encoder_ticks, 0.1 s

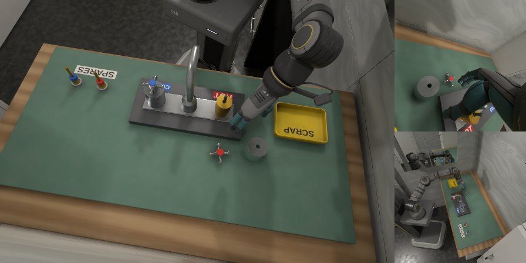R joints 100 -68 106 56 39 74 61, 473 380 128, -11 8 -99, 86 -50 -14, 65, tips 13 0 105, 20 78 106, 5 78 106. Torso joints 482. Base. Camera 752 372 616, -35 -16 -92, -53 85 5
3188,1273,3252,2680,2486,2895,2745,65,13,0,105,20,78,106,5,78,106,482,0,0,2048

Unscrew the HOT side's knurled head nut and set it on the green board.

3250,1262,3223,2603,2516,3116,3058,66,13,0,105,20,78,106,5,78,106,482,0,0,2048
